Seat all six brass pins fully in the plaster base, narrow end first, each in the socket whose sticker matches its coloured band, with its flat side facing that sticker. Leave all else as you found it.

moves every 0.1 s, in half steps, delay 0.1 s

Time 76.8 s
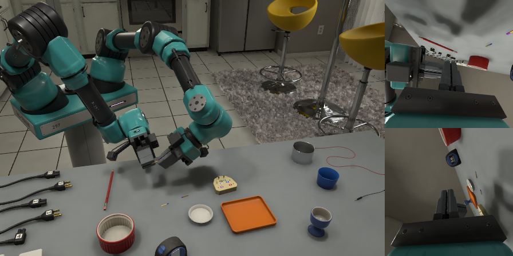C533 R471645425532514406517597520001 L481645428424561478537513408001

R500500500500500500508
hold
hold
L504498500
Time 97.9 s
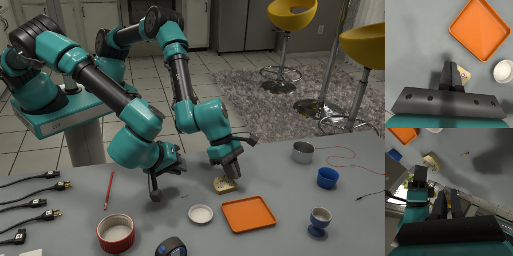C533 R495646423561566544423562513012 L535656426535586464430499429001

L500510500
L500512500
L500512500
L500512500
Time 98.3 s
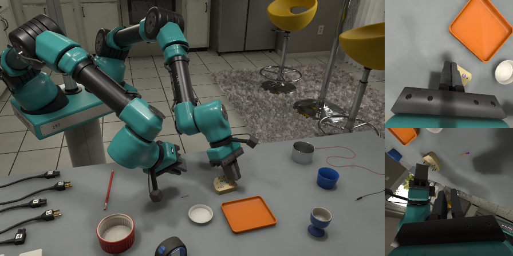C533 R495646423561566544423562513012 L535658426535586464430499429001

L500510500
hold
L500508500502500501500
hold
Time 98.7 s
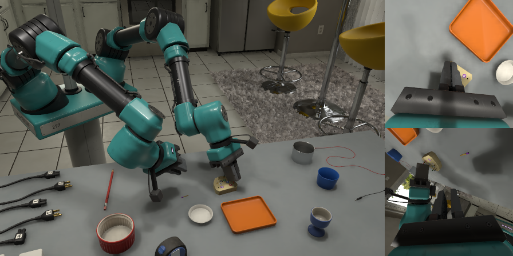C533 R495646423561566544423562513012 L535658426535586464430499429001

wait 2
L500506500
L500504500500500500510
L500504500500500500508
hold
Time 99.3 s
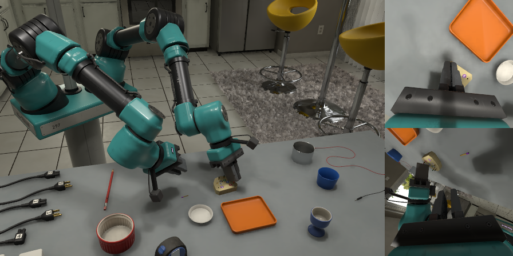C533 R495646423561566544423562513012 L535659426535587465430500429004

hold
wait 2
R492498498497500501500 L500490500
R482494499496500500500 L498478499
R469490499494498499500 L493472496501496503500
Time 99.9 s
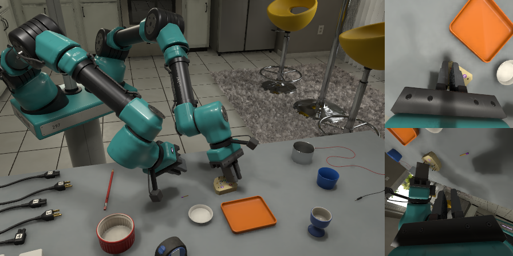C533 R494646423560567544423562513012 L535658426535587465430500429008

R458488497490496497500 L483474493502488505504
R451486498488494498500 L469478490504470514500
R451484498485494498500 L457484487504452521500
R452484496485494498500 L449494485504444525500
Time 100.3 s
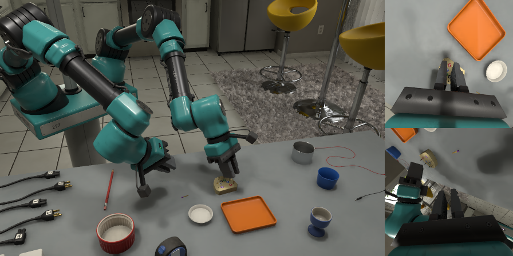C533 R486644423561569540423564506012 L531653425534589470438497421012

R452484496485494498500 L445500483506440526500
R452486496483494497500 L445508483506440526500
R453486499483492497500 L444512485506442526500
R453484499485492498500 L443518487506442526500
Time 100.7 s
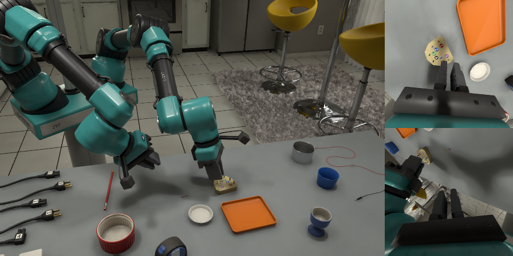C533 R475640422560572534425565495012 L520652422525596486479491403012

R453484499485494498500 L443522487506442526500
R453486499487496499500 L449528490507446524500
R455488498491496500500 L453532490506452522500
R467492498494496499500 L465532492503466515500
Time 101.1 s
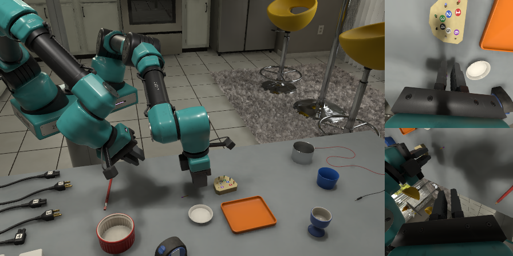C533 R465637422560575529426565484012 L508657419509600498524496403012

R480494498496498500500 L482528495501484507500
L494516499
hold
hold
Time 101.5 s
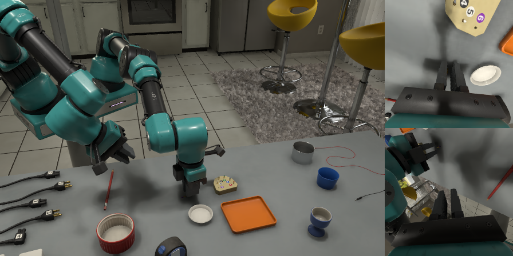C533 R460635422559576527426565480012 L502663418501600501540500408012

hold
L502508501501498498500
L503514502501496498500
L503516502502496501500
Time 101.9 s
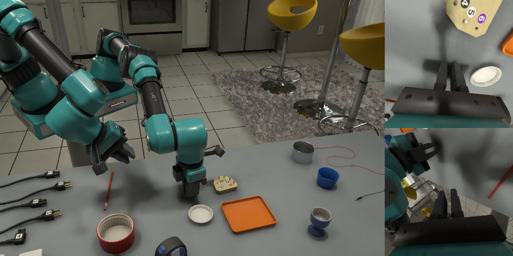C533 R460635422559576527426565480012 L503664418502600501540500409012

L502510501
L500508500
L500506500
hold
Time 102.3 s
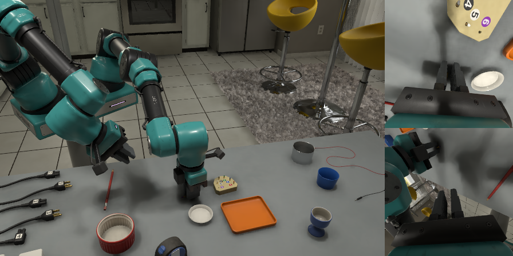C533 R460635422559576527426565480012 L503666418502600501542501409011

L500506500500500500489
hold
hold
hold
hold
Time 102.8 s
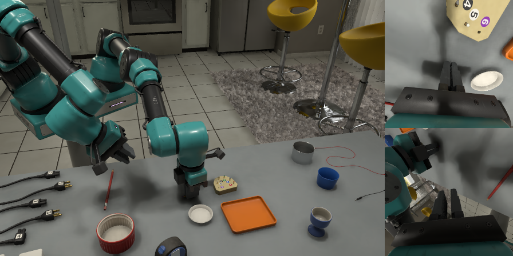C533 R460635422559576527426565480012 L503666418502600501542500409001

hold
R504502497501498498500 L499496502
R512504495499496497500 L498486503
R522506489498492495500 L493474508501498503500
R530508487500490491500 L485468515501494510500
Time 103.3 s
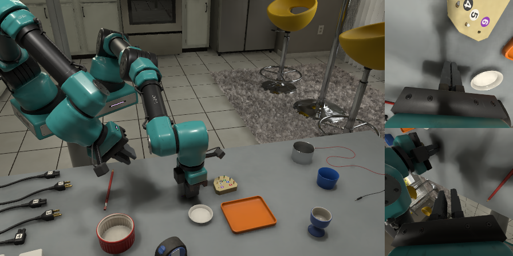C533 R461636421560575528427566479012 L503665418501600501542501409001

R533512486501488489500 L470468529505482528500
R533512486500488488500 L457468540509472546500
R532512488500486488500 L452472542510466556500
R533512491500486488500 L451476535508464559500
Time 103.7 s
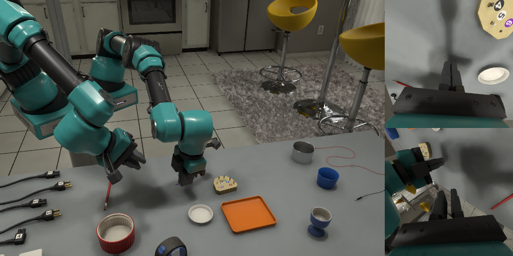C533 R468638418562571533434571473012 L497658424482598503552513415001

R533512493500486488500 L453480527508464559500
R531514497500486488500 L454482518510464560500
R529516502501488489500 L456482510509464558500
R525518509500490491500 L459482507508468552500
